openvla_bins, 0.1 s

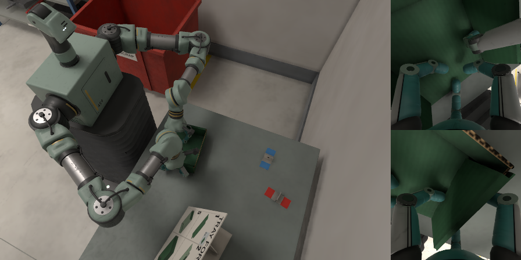R -79 156 1078, 5 48 88, -29 85 -44, 45, tips 0 -31 134, 26 15 132, -26 15 132. L -89 65 1127, -7 83 56, -23 53 -81, 31, tips 0 23 133, 20 -12 133, -21 -11 133. Base. Camera 1867, -4 -50 -87

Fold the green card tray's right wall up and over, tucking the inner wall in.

128 128 128 128 128 128 79 128 128 128 128 128 128 128 128 128 128 128 128 128 128 128 84 128 128 128 128 128 128 129 128 128 128 128 128
